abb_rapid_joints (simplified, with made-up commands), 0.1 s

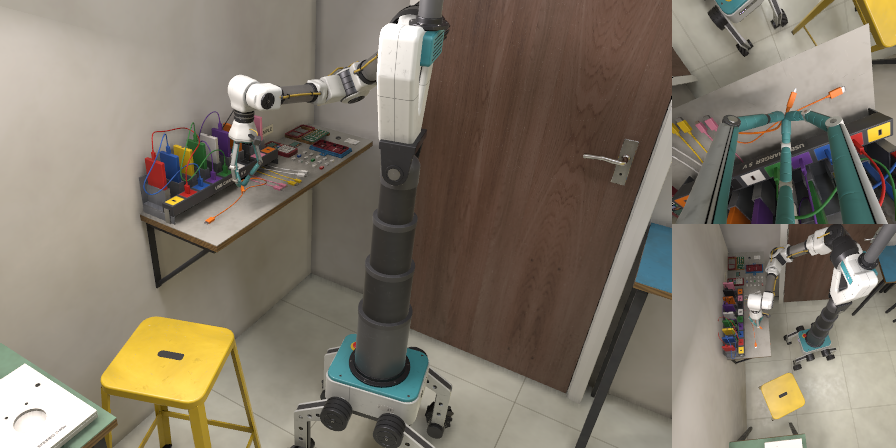R joints 44 31 -66 110 50 -94 40, 511 -77 911, 6 5 -100, 89 45 8, 1, tips 0 -6 200, 6 5 200, -2 6 199. Torso joints 519. Base. Camera -279 1321 1737, 27 -81 -52, -94 -34 4
MoveAbsJ [43.8,31.5,-66.4,109.5,50.2,-94.2,39.9], v10, fine, tool0;
g_MoveTo 0.8;
Set_thumb [0.0,-6.4,200.2];
Set_index [5.9,5.2,200.3];
Set_middle [-2.5,5.6,199.2];
Set_torso [518.8];
Set_base [0.0,0.0,0.0];

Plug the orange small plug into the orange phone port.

MoveAbsJ [43.3,27.5,-69.1,104.3,48.9,-93.9,39.7], v300, fine, tool0;
g_MoveTo 0.0;
Set_thumb [0.0,4.0,196.3];
Set_index [-4.5,-2.6,195.4];
Set_middle [4.0,-2.3,195.4];
Set_base [-0.1,-0.2,0.0];
